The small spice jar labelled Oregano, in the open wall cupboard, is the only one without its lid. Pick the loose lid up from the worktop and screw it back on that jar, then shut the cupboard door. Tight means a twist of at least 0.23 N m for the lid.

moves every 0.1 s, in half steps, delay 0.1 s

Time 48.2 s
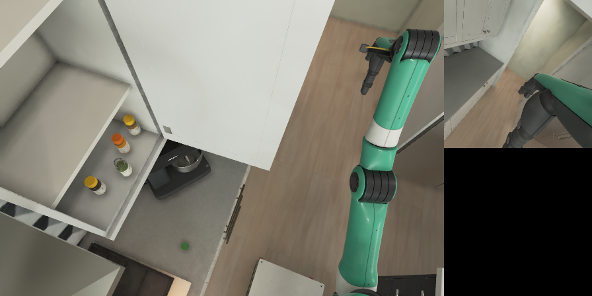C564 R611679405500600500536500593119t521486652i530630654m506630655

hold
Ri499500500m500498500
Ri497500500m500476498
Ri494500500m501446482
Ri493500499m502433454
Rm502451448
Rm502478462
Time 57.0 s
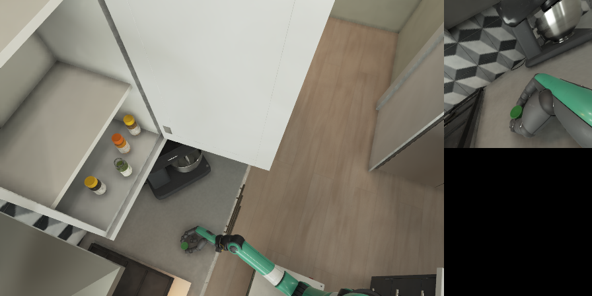C564 R444872295421544458453500588018t522531653i523585654m509553590

Rm500500496
Rm500500496
Rm500500496
R500496500
R500482500m500500496
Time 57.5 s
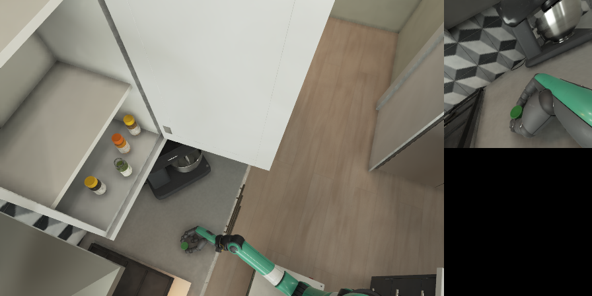C564 R444872295421544458453500588018t522531653i523585654m509554584

R500460500
R499430504500500503500m500500497
R496404507502500504500m500501498
R494390516503500505500
R492386525505500507500t501512498i502489498m500502498
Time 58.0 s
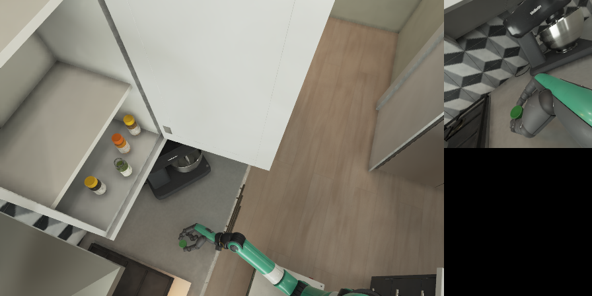C564 R444851297420543459453498588019t522531653i523585654m509555580

R489386530505500507500t501514497i502486497
R488386532503502508500t501512497i501488497
R490388536503502508500t501509498i501491498
R490388539505502507500t501511497i501488497
R490388542505504507500t501509498i501491498
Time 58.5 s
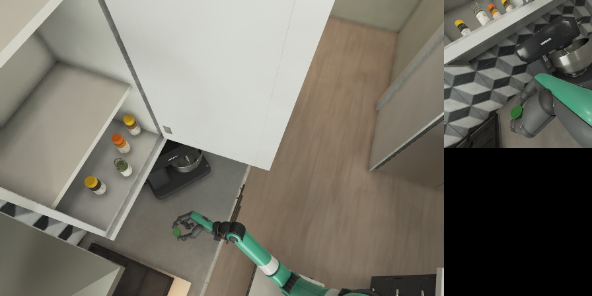C564 R441820307416539462455491589019t522531653i523585654m509556578

R490390542503504505500
R492392546502504504500
R490392550502504504500
R488394553502506501500
R488394556500506500500
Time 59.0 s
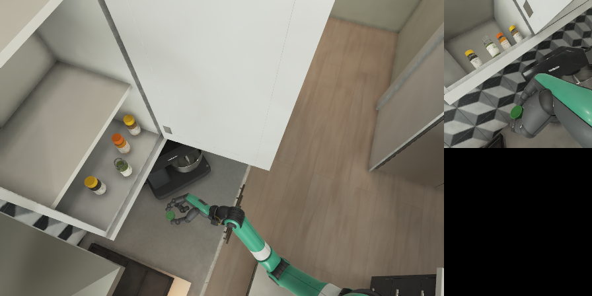C564 R438790320413537466459488590019t522531653i523585654m509556578

R488396556498506499500
R489398557498508499500
R491396559497508497500
R492396560495508496500t501510498i501490498
R492396560495508496500t502513497i502487497
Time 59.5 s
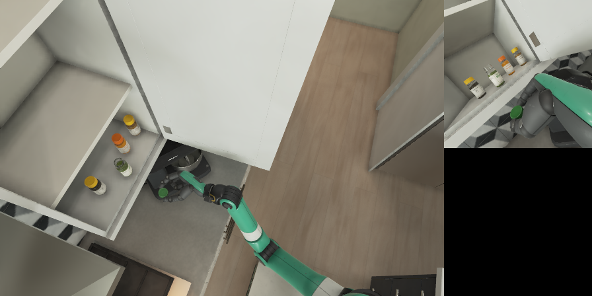C564 R435761336412538470464492593019t522531653i523585654m509556578

R494396558495510496500t502515497i502485497
R496394555494510495500t502518496i502483496
R493394550494508495500t502520495i503481495
R480398541495508493500t502522494i503478494
R468408528497506492500
